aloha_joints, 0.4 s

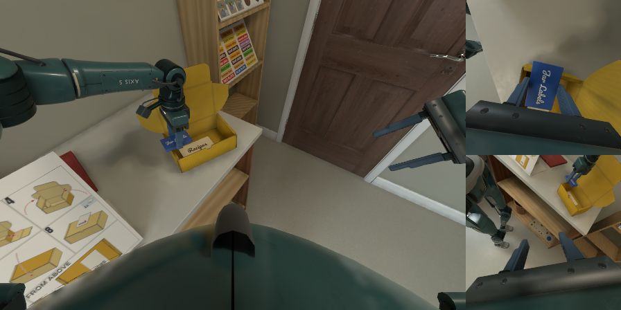R joints 86 95 -84 115 -47 70 -102, 355 -306 275, 12 71 -69, 88 25 41, 60. L joints 92 24 -112 69 -82 81 -13, 542 186 115, -9 14 -99, 84 55 0, 54. Torso joints 492. Base. Head 0 50. Camera 106 0 556, 64 0 -77, 0 -100 0
[1.614, 0.418, -1.952, 1.211, -1.439, 1.412, -0.223, 0.49, 1.497, 1.658, -1.462, 2.013, -0.824, 1.228, -1.774, 0.54, 0.492, 0.000, 0.000, 0.000, 0.000, 0.874]

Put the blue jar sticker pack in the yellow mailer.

[1.554, 0.196, -1.916, 0.881, -1.415, 1.443, -0.333, 0.40, 1.497, 1.659, -1.461, 2.017, -0.824, 1.227, -1.772, 0.54, 0.492, 0.000, 0.000, 0.000, -0.002, 0.872]
